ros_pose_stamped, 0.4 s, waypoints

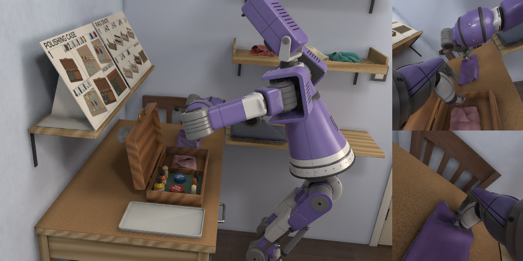R 570 -252 16, -1 2 -100, 29 -96 -2, 0, tips 15 40 122, 16 55 124, 7 45 62, -10 43 56. L 432 10 131, 14 -15 -98, -65 73 -21, 24, tips 15 -19 124, 15 -74 125, 6 -43 74, -10 -40 66. Base. Camera -147 1474 826, 34 -85 -39, -92 -39 5
right_pose: {position: {x: 0.5696, y: -0.2515, z: 0.0159}, orientation: {x: -0.989, y: -0.148, z: 0.003, w: 0.011}}
right_gripper: {position: 0.0000}
right_thumb: {thumb_x: 0.0150, thumb_y: 0.0405, thumb_z: 0.1224}
right_index: {index_x: 0.0163, index_y: 0.0553, index_z: 0.1241}
right_middle: {middle_x: 0.0065, middle_y: 0.0455, middle_z: 0.0625}
right_ring: {ring_x: -0.0101, ring_y: 0.0430, ring_z: 0.0563}
left_pose: {position: {x: 0.4321, y: 0.0096, z: 0.1314}, orientation: {x: -0.355, y: 0.929, z: -0.097, w: 0.037}}
left_gripper: {position: 0.0245}
left_thumb: {thumb_x: 0.0147, thumb_y: -0.0195, thumb_z: 0.1243}
left_index: {index_x: 0.0152, index_y: -0.0745, index_z: 0.1253}
left_middle: {middle_x: 0.0065, middle_y: -0.0434, middle_z: 0.0742}
left_ring: {ring_x: -0.0100, ring_y: -0.0403, ring_z: 0.0658}
base: {forward: 0.0000, left: 0.0000, turn_left: 0.000}

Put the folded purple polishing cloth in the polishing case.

right_pose: {position: {x: 0.5694, y: -0.2525, z: 0.0394}, orientation: {x: -0.989, y: -0.148, z: 0.003, w: 0.011}}
right_thumb: {thumb_x: 0.0165, thumb_y: 0.0535, thumb_z: 0.1173}
right_index: {index_x: 0.0192, index_y: 0.0400, index_z: 0.1177}
right_middle: {middle_x: 0.0065, middle_y: 0.0450, middle_z: 0.0628}
right_ring: {ring_x: -0.0100, ring_y: 0.0430, ring_z: 0.0553}
left_pose: {position: {x: 0.4323, y: 0.0095, z: 0.1313}, orientation: {x: -0.362, y: 0.926, z: -0.096, w: 0.038}}
left_gripper: {position: 0.0246}
left_thumb: {thumb_x: 0.0148, thumb_y: -0.0192, thumb_z: 0.1243}
left_index: {index_x: 0.0152, index_y: -0.0746, index_z: 0.1253}
left_middle: {middle_x: 0.0064, middle_y: -0.0436, middle_z: 0.0740}
left_ring: {ring_x: -0.0100, ring_y: -0.0403, ring_z: 0.0654}
base: {forward: -0.0001, left: 0.0005, turn_left: 0.000}
